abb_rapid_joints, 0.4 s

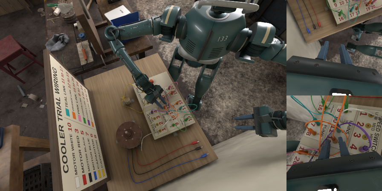R joints 92 58 -113 118 102 -28 -28, 421 -100 836, 18 69 -70, 96 -27 -1, 25. L joints 98 73 -86 109 117 -78 -43, 427 255 976, 9 -50 -86, -98 -19 0, 32. Torso joints 307. Base. Camera 698 -47 1598, -35 -23 -91, -40 91 -8
T_ROB_R: MoveAbsJ [92.3,57.9,-112.7,118.0,102.2,-28.3,-27.6], vmax, fine, tool0;
T_ROB_R: g_MoveTo 25.4;
T_ROB_L: MoveAbsJ [98.0,72.8,-85.9,108.8,117.0,-77.6,-43.0], vmax, fine, tool0;
T_ROB_L: g_MoveTo 32.4;
Set_torso [307.4];
Set_base [0.0,0.0,0.0];

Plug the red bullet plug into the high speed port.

T_ROB_R: MoveAbsJ [114.4,62.4,-113.2,125.0,102.4,-49.0,6.4], vmax, fine, tool0;
T_ROB_L: MoveAbsJ [102.1,48.3,-94.7,97.3,104.1,-85.5,-28.9], vmax, fine, tool0;
Set_torso [305.6];
Set_base [0.0,-0.1,0.0];
